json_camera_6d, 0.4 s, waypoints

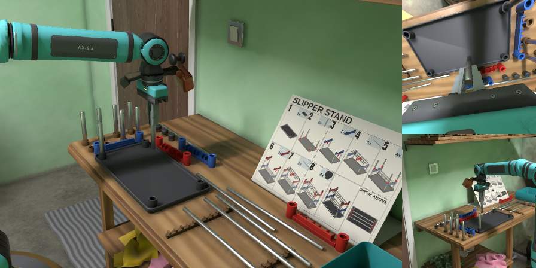R -151 -44 1267, -3 91 42, -59 -36 73, 15. Base. Camera 671, 2 -91 -41
{"arm": {"position": [-0.151, -0.044, 1.267], "rotation": [-0.808, 0.224, -0.545, -0.589, -0.356, 0.726], "gripper": 0.015}, "base": [0.000, 0.000, 0.000]}

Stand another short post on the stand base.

{"arm": {"position": [-0.031, 0.006, 1.177], "rotation": [-0.813, 0.218, -0.540, -0.582, -0.347, 0.735], "gripper": 0.000}, "base": [0.000, 0.000, 0.000]}
